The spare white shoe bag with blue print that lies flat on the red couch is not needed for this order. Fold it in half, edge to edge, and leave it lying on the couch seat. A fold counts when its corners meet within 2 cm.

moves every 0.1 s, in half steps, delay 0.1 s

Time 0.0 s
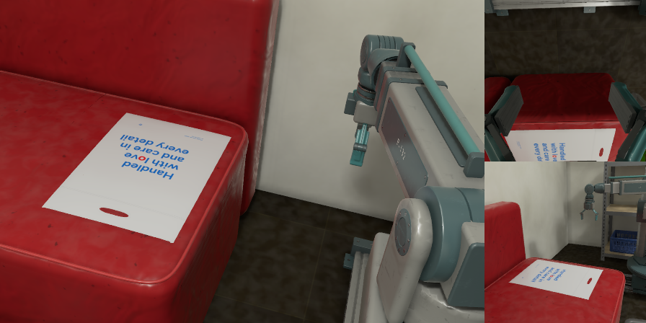C535 R577667510500600500476500403096e577610485

hold
R489502499
R473506499
R446510497
R418516494
R391522493
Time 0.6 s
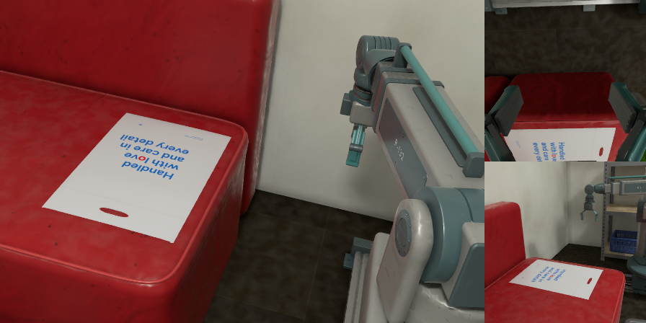C535 R572668510500600500476500403096e572611485

R372528491500500500495
R360530490
R355532489498500501491
R355532489
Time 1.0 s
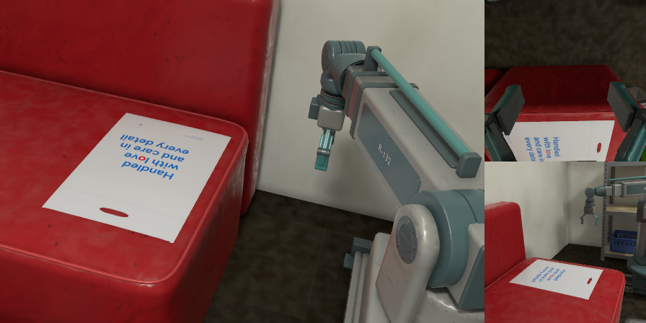C535 R553672508501600500476500403089e556614484

R352534489498500501496
R352534489
R352534489501500502495
R355536489
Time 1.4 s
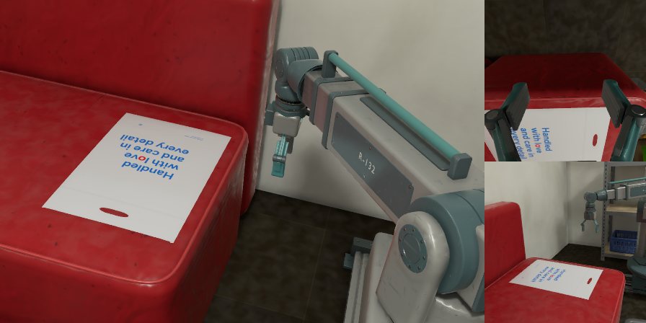C535 R531677507501600499476500403081e537619484

R355536489500500503494
R355538489
R355538489498502501494
R355540489
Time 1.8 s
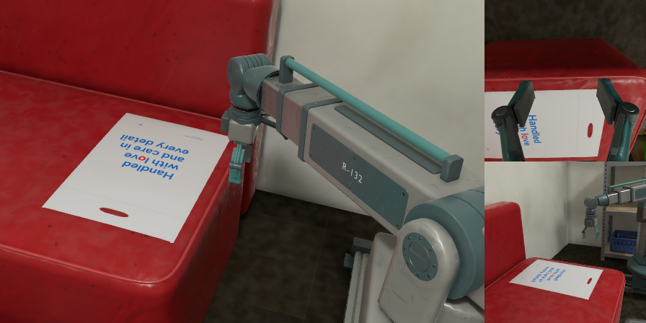C535 R512682505500600500476500403073e523622484

R356542491498502501495
R356544491
R356546491
R357550489
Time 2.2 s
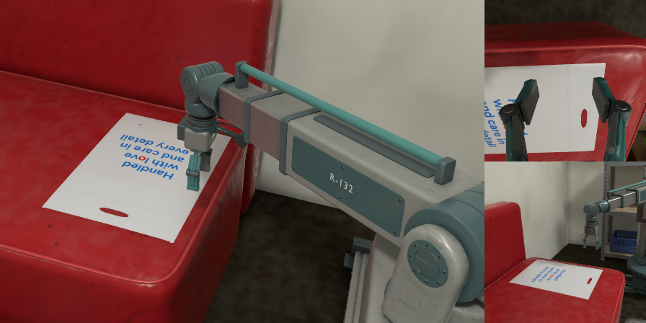C535 R490688504500600499475499403063e504628484

R359552488
R360558490
R363562490
R374570491
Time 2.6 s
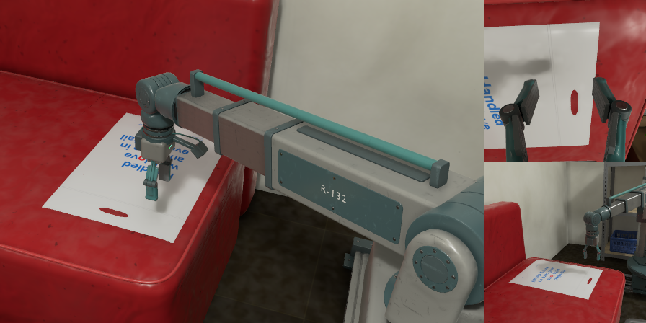C535 R466697502500600499475499403063e480637485

R387574491498500501500
R413572494
R439568495
R465552498
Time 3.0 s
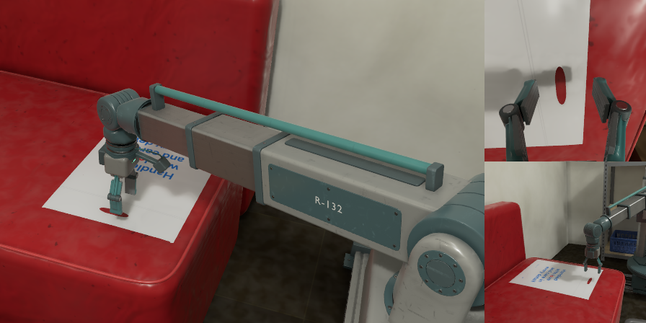C535 R449708501500600498475498403063e466647486

R483532498
hold
hold
hold
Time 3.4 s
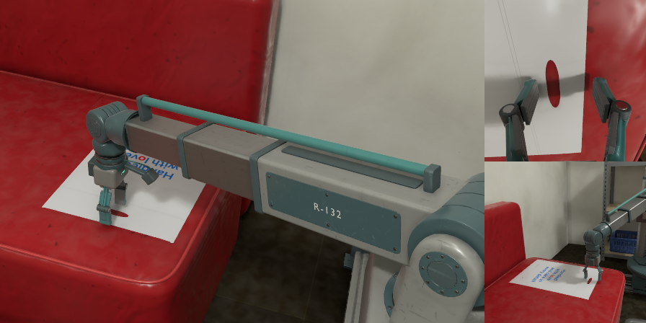C535 R446713501500600498475498403063e464650486

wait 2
R499504498
R500510497
R499514496
R499516496
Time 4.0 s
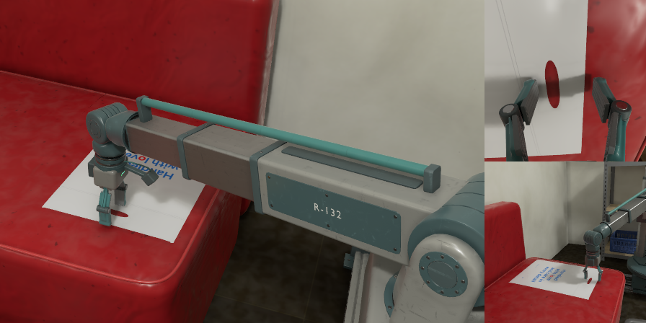C535 R446714501500600498475498403063e464651485

R500516497
R499516498
R500516500
R500500500
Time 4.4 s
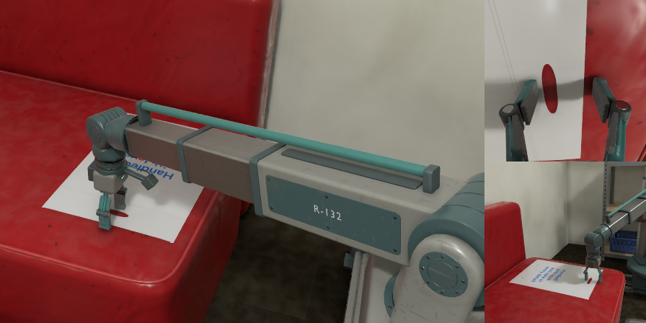C535 R446716500500600498475498403063e464652485

R500500500500500500497
hold
hold
R500500500
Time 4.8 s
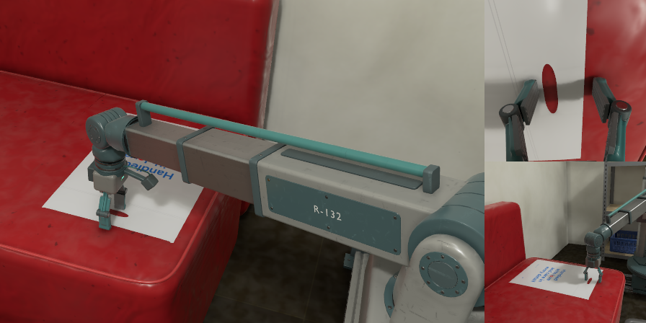C535 R446716500500600499475499403062e464652485

hold
R499500498
R497502490
R495504478
R490506462
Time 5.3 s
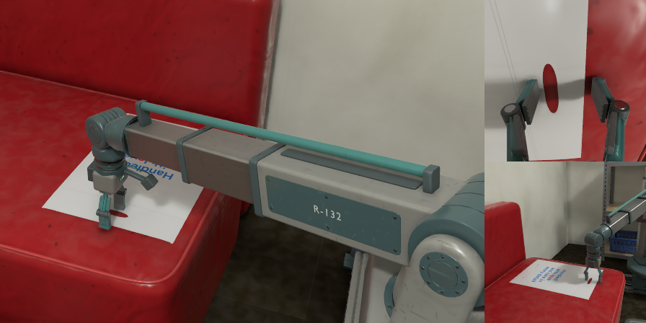C535 R445716500500600499475499403061e464652485

R486506444
R482506430
R479506420
R479506420
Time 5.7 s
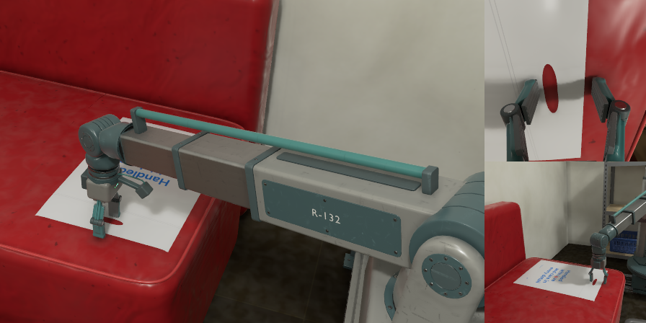C535 R443716492500600500474499403062e462652478

R480506421
R483506431
R486506444
R491506464
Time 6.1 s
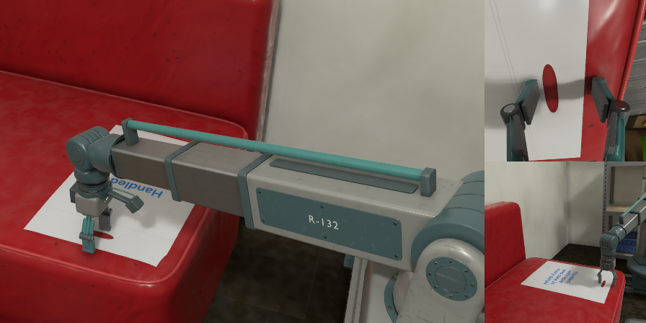C535 R440717480500600500475500403061e460653466

hold
hold
hold
hold
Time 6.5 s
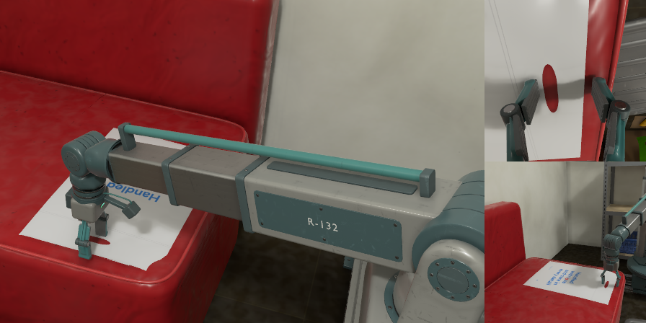C535 R440717478500600500475500403062e460653464

R499504498512502496500
R499504498526502491500
R499504496538502490500
R499502498542502489500
R501500504534500491500
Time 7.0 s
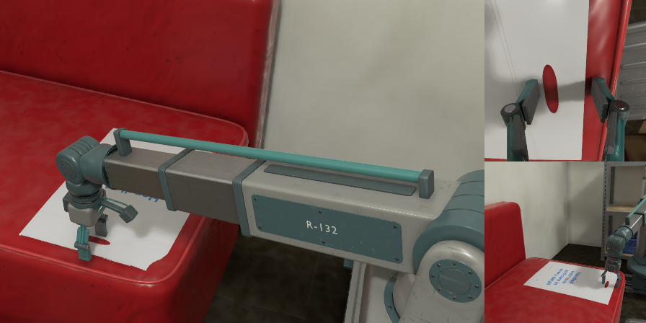C535 R440717477504599512474513404061e457654456

R502500509523500494500
R504500515
R505498516
R504492515509500498500
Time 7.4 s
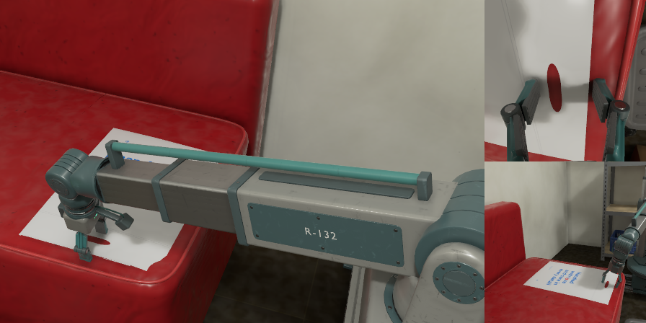C535 R440717478507597524474525407061e456654452

R503482513516500495500
R502470509526500494500
R502462509532500492500
R502456512534500491500
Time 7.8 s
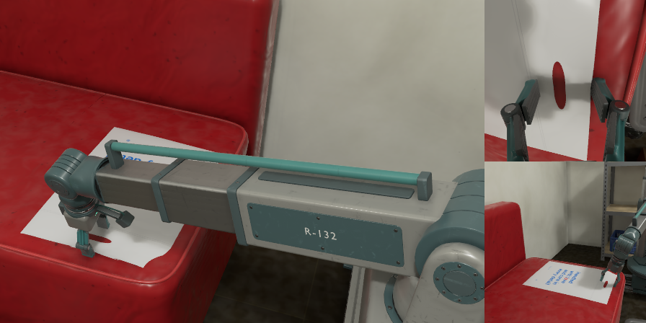C535 R440715480509595531475532409061e456654451

R504456517534500491500
R506460526528500493500
R510470531521500494489
R508490529509500498500
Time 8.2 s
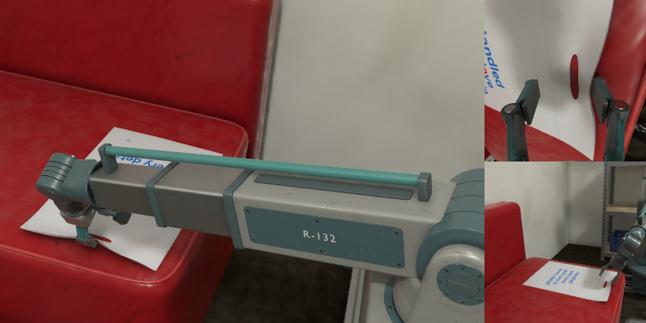C535 R441709482513588546477548415061e455652445

R506510521500500500464
R501526504490500503500
R498534491483500504460
R494532479481500505460
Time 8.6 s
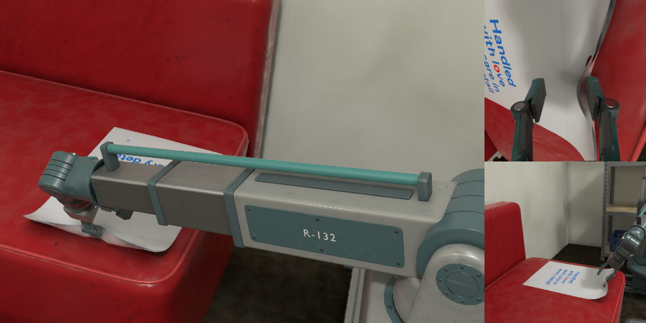C535 R442709486513587548477549416034e456653448

R493528475483500504500
R494518479488500504500
hold
hold
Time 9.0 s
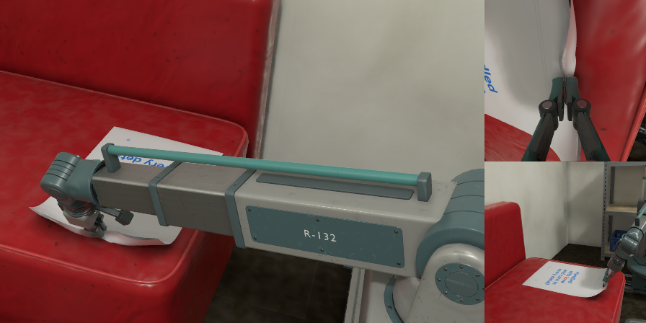C535 R441713483511591541476542413001e456654448

hold
hold
hold
hold
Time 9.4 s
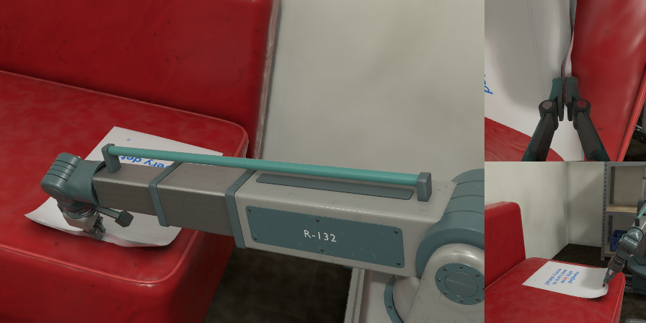C535 R441713482511591539476541412001e456654448

hold
R502486506497500500500
R504470515493500501500
R508444529487500503500
R512422544483500504500
R518408563478500508500
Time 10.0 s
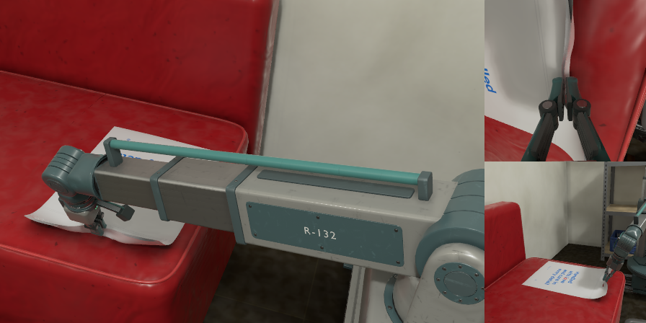C535 R441710484510592537476538411001e456650451

R521402580475500507500
R527408597472500507500
R530416610471500508500
R533428620471500508500
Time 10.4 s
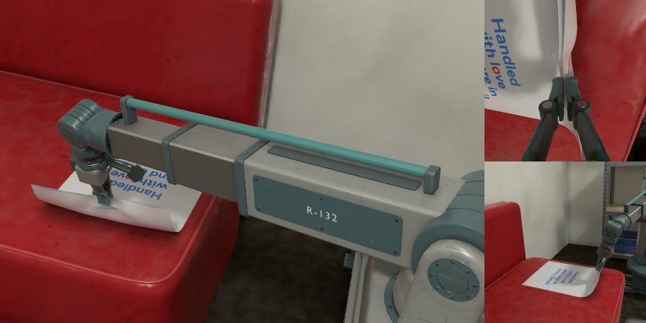C535 R445694497507597523474524406001e461633472

R535440626471500508500
R536456630472500507500
R537468635472500507500
R538484636472500507500
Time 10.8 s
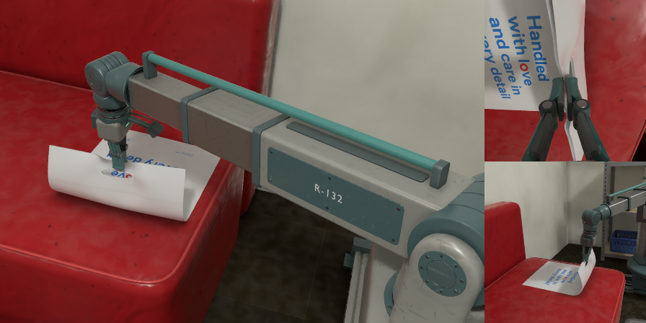C535 R449686513503599510474510404001e466626490

R538494639471500508500
R540508638472500510500
R538518636474500509500
R539532633474500509500
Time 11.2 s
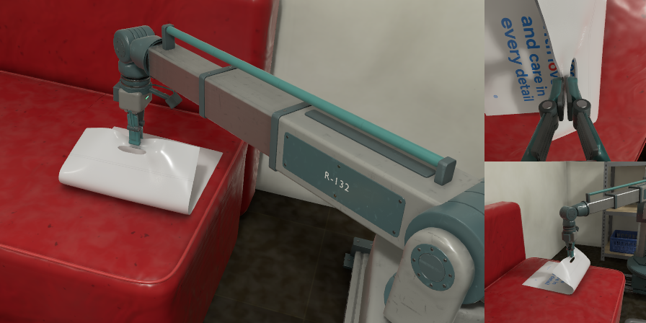C535 R456684536498600493473493404001e473626524

R537544632472500507500
R535556629472500507500
R533566623471500508500
R531574611472500507500
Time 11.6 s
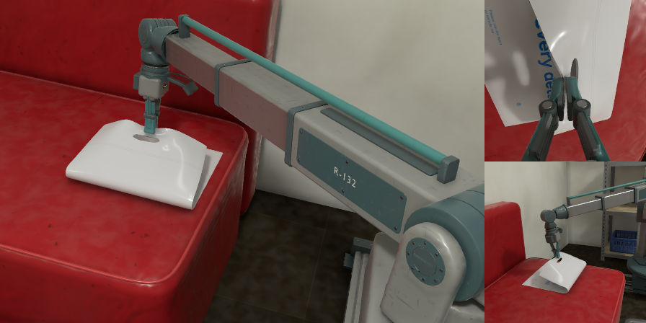C535 R461691556494597479474478406001e478634551

R528582601474500509500
R524580584477500506500
R519574567481500505500
R515562550485500504500
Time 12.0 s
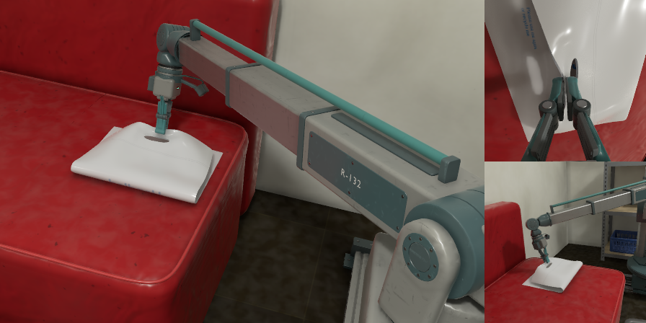C535 R465703571490593465475464410001e483647571

R509546534490500503500
R505532519
R503516510496500501500
R501506504
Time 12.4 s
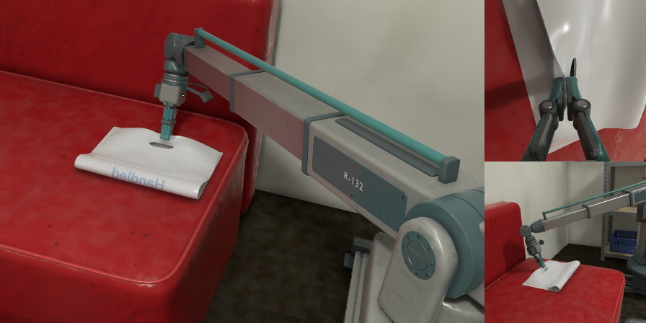C535 R467710576489591460476459412001e484653577

hold
hold
hold
R500500500500500500523
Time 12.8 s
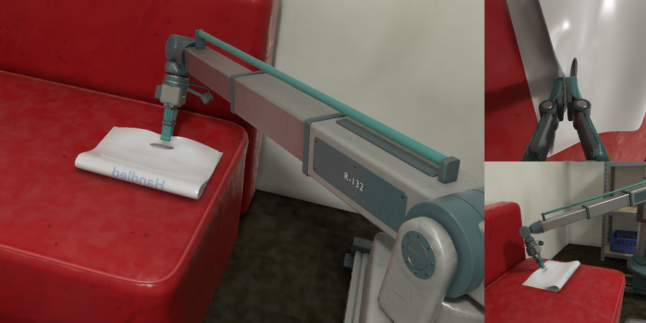C535 R467711577489591459476458413001e484654578

hold
hold
hold
hold
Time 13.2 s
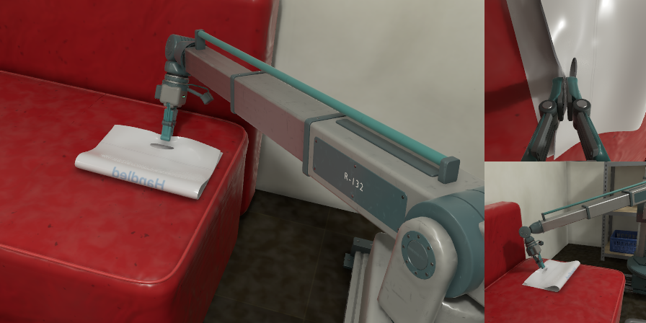C535 R467711577489591459476458413001e484654578

hold
hold
hold
hold
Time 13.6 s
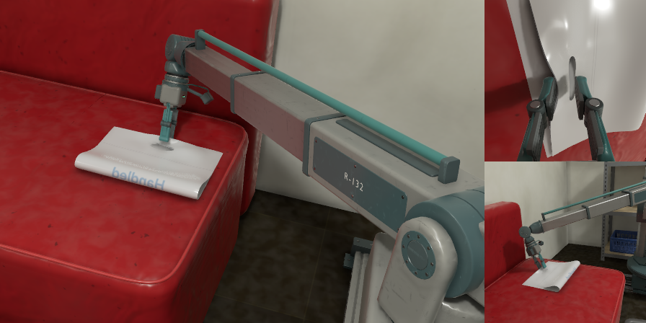C535 R467711577489591459476458413025e484654578

hold
R500500500500500500525
R500500503
R501500504
R502500506
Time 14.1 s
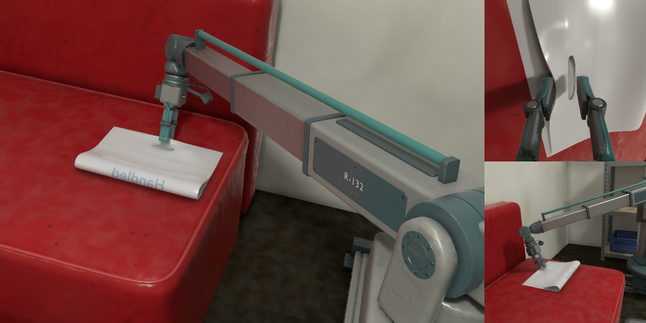C535 R467711577489591459476458413032e484654578

R502494506503500500500
R503482507506500498500
R507466505513500497500
R514448504519500495500
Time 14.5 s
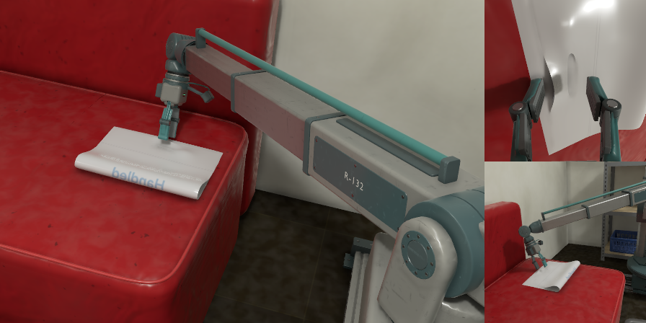C535 R467709578489592461476460412050e484652578

R526430500525500493522
R541414493529500492500
R557404482534500491540
R573400469534500491537
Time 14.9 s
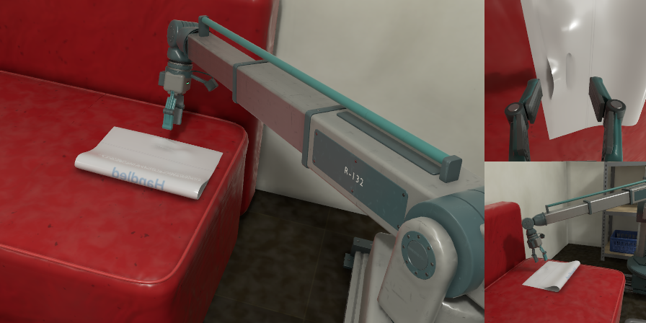C535 R471699578492596473475471408061e486643573

R583404459534500491529
R587412452531500490500
R585424452526500491500
R576438454521500494500
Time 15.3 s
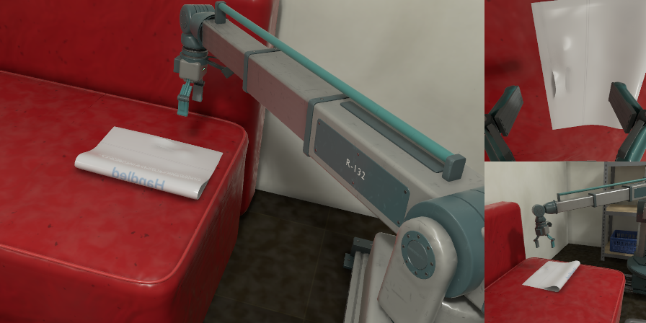C535 R485683571498600491474491404096e497624554

R564452461516500495500
R549464471513500497500
R535476479509500498500
hold
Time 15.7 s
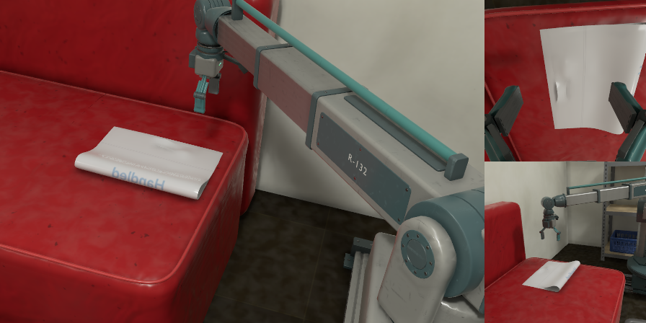C535 R494676566499600499474499404096e504618544

hold
hold
hold
hold
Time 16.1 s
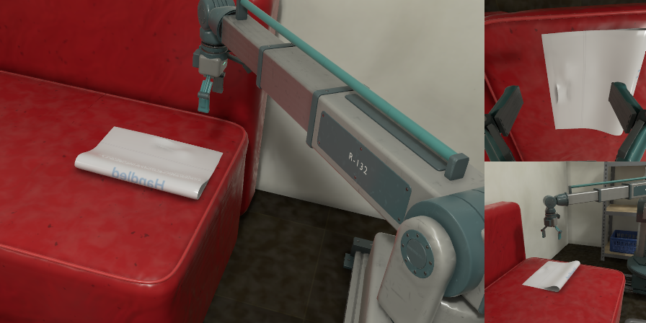C535 R495676565500600500474500404096e506618543

hold
hold
hold
hold
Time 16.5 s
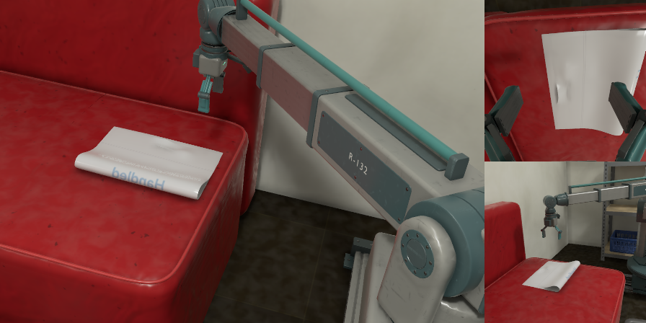C535 R495676565500600500474500404096e505618543

hold
